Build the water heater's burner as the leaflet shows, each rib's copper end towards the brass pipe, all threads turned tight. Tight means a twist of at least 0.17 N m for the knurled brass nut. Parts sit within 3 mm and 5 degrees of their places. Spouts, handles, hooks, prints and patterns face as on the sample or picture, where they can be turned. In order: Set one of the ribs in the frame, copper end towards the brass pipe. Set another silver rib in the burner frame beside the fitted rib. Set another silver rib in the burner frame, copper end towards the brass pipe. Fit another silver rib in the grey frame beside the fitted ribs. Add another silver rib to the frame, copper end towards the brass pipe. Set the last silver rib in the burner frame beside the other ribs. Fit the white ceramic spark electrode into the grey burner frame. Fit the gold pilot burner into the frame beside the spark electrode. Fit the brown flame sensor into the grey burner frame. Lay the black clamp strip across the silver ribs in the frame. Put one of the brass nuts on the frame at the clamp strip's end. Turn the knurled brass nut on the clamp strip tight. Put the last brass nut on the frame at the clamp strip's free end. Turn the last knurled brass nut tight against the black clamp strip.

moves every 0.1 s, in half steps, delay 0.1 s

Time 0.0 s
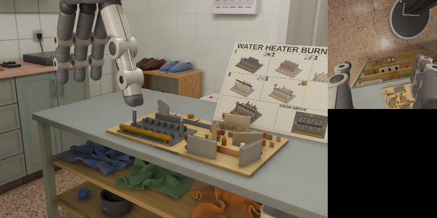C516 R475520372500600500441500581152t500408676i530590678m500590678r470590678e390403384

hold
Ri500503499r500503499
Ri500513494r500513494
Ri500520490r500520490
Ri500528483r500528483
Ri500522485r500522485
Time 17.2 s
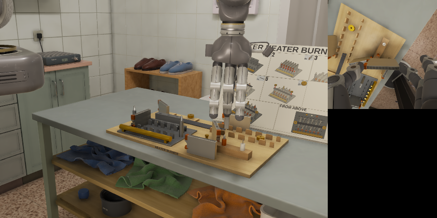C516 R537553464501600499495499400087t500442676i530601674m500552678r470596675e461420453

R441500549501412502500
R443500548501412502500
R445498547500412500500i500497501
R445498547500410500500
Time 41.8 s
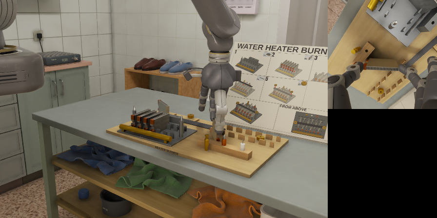C516 R537572485500600502500498600087t500441676i530611668m500551678r470611668e478436437

R470424509500524500500i500494504r500492505
R453434516499530503500i500493504r500492504
R437450524498534501500
R423468528500536500500i500498501r500496502
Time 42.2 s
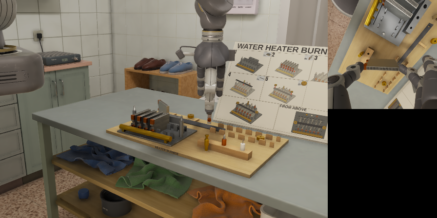C516 R529556488501600502521498598087t500441676i530602673m500552678r470601674e467424439

R409488532501538502500i500498501r500495502
R402502532499540503500
R411516531499532503500e469478527
R426524526500524500500e483488522
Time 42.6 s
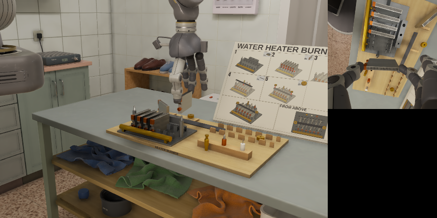C516 R507555496501600501550499586087t500441676i530600675m500552678r470595676e458416445

R455526515500514500500e495498518
R481524507501506502500
R494514502
R499504498
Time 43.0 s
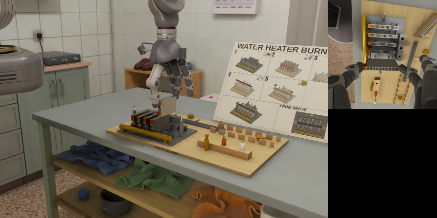C516 R500560498501600501556499583087t500442676i530600675m500552678r470595676e458416448

R500500500500500500500
hold
hold
R500510500
